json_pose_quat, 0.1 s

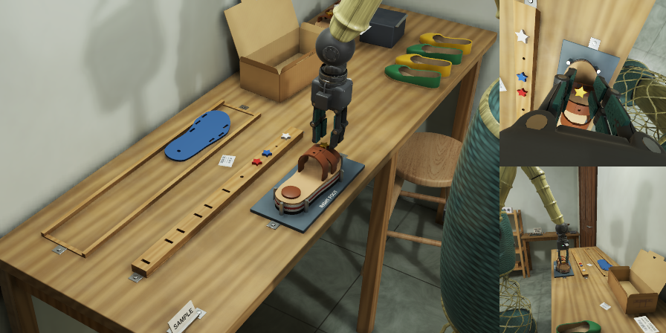R 538 -261 102, 0 0 -100, -99 13 0, 33. Base. Camera 41 1175 1080, 36 -73 -58, -90 -44 0
{"arm": {"position": [0.538, -0.261, 0.102], "rotation": [0.002, -0.661, 0.750, 0.000], "gripper": 0.033}, "base": [0.000, 0.000, 0.000]}

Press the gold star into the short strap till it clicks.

{"arm": {"position": [0.538, -0.261, 0.107]}}
